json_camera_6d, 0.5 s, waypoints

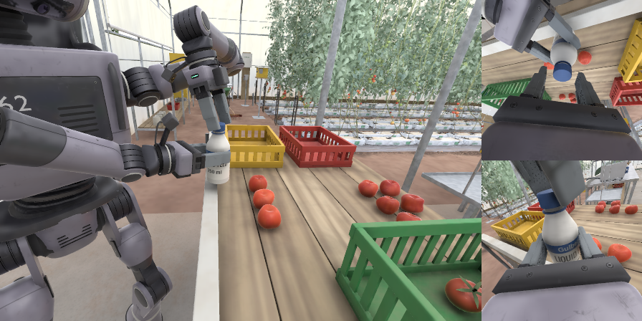R -58 -19 550, 78 -12 61, 61 35 -71, 59. L -51 -92 518, 25 92 29, 34 -36 87, 56. Camera 356, 4 -91 -40
{"right": {"position": [-0.058, -0.019, 0.550], "rotation": [0.130, -0.931, -0.341, 0.611, 0.346, -0.712], "gripper": 0.059}, "left": {"position": [-0.051, -0.092, 0.518], "rotation": [-0.906, 0.120, 0.407, 0.341, -0.365, 0.866], "gripper": 0.056}}

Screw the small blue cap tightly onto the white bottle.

{"right": {"position": [-0.058, -0.020, 0.550], "rotation": [0.128, -0.931, -0.342, 0.612, 0.346, -0.711], "gripper": 0.054}, "left": {"position": [-0.051, -0.089, 0.521], "rotation": [-0.919, 0.133, -0.371, -0.393, -0.382, 0.836], "gripper": 0.056}}
